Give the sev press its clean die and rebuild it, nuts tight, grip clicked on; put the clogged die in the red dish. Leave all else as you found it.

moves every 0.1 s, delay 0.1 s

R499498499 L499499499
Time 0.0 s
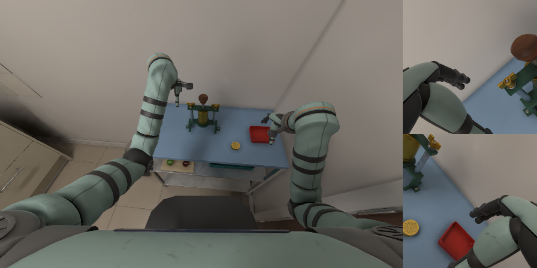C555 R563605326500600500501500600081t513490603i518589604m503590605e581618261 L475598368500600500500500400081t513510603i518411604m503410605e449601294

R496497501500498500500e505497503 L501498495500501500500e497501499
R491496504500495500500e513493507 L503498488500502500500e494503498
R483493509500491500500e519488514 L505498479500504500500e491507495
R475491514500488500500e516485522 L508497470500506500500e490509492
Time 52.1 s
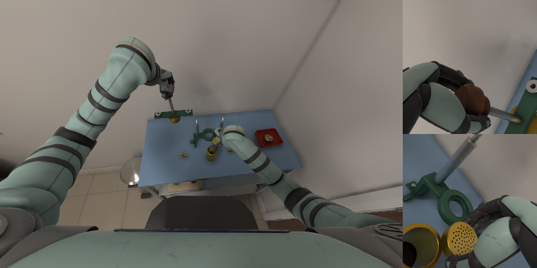C555 R518643340500600500477500597044t513510605i520566605m505567605e577617268 L470580352494599511477509403028t513482605i520441605m505442605e411581301

R488501539
R496505530
R500507517
R502505506
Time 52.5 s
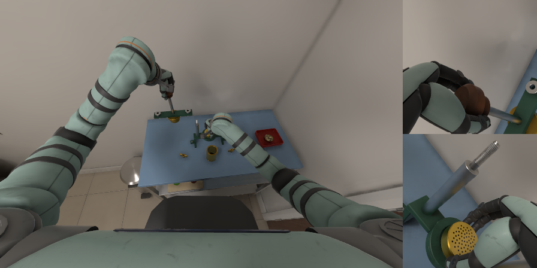C555 R511645355500600500474500597044t513510605i520566605m505567605e569611280 L470580351494599511477509403028t513482605i520441605m505442605e412581300

hold
hold
Rt499510499i499495500
hold
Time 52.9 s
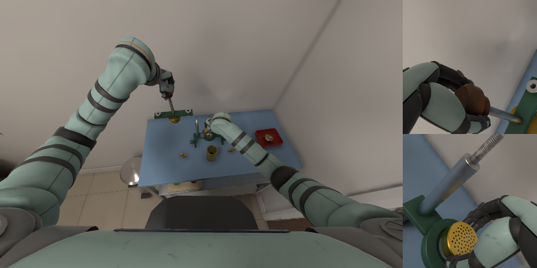C555 R511647357499600500474500597044t513510605i520566605m505567605e569611281 L470580351494599511477509403028t513482605i520441605m505442605e411581301

hold
hold
R502498498
hold
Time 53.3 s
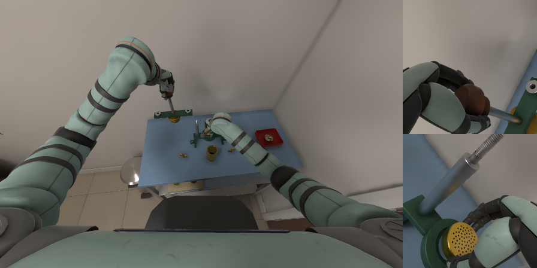C555 R511647357499600500474500597044t512510604i520566606m505567605e569611281 L470580351494599511477509403028t513482605i520441605m505442605e411581301

hold
hold
R500502499500500499500
R499506499
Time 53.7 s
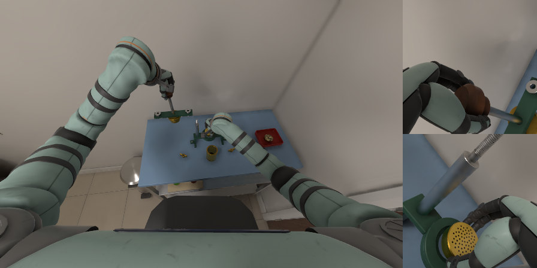C555 R511647357500600500474500597044t512509604i520566606m505567605e569611281 L470580352494599511477509403028t513482605i520441605m505442605e411581301

R499506499500500500500
R500505499
hold
Rt501510499i499495499
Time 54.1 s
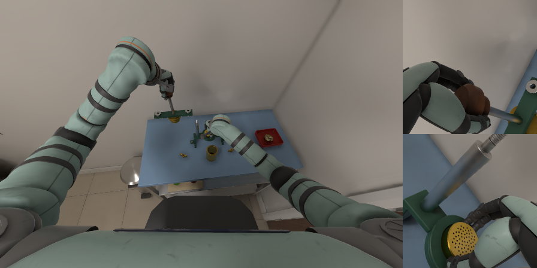C555 R511651357500600500474500597044t512509604i520566606m505567605e569611281 L470580351494599511477509403028t513482605i520441605m505442605e411581301

R500499498
hold
Rt501508500i500496500m501496500
R501499499t500503500i500499500m500499500
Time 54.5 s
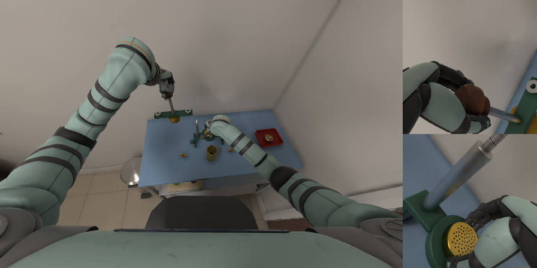C555 R511651357500600500474500597044t512509604i520566605m505566605e568611281 L470580352494599511477509403028t513482605i520441605m505442605e411581301

R501499499500501500500t500499500i500501500m500501500
Rt500499500m500502500
Rt500499500i500502500m500503500
Rt500498500i500503500m500503500
